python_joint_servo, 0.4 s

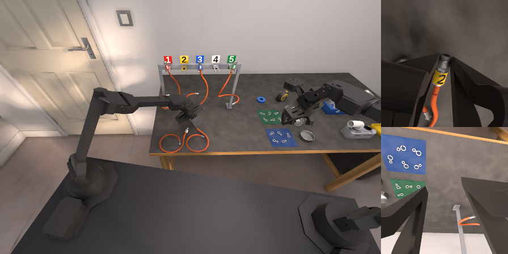R joints 29 -12 109 -1 67 -4, 370 -302 1036, 26 12 -96, -55 83 -4, 40. L joints 42 38 79 -6 46 -94, 488 107 836, 28 -15 -95, 61 -73 29, 14. Camera -130 13 1504, 65 11 -75, 16 -99 0
right.servo_j([0.508, -0.207, 1.894, -0.020, 1.167, -0.078])
right.gripper.move(0.040)
left.servo_j([0.731, 0.655, 1.371, -0.107, 0.809, -1.634])
left.gripper.move(0.014)

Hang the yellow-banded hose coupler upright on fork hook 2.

right.gripper.move(0.039)
left.servo_j([0.836, 0.496, 1.418, -0.478, 0.953, -1.606])
left.gripper.move(0.009)
